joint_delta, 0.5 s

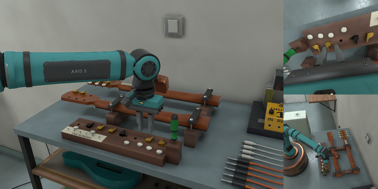R joints 45 17 80 0 83 -42, 610 -547 83, 0 0 -100, 6 100 0, 26. Base. Camera -72 -845 555, 83 37 -42, 39 -92 -4

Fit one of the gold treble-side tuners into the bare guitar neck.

R506505508498486495500 B500500500
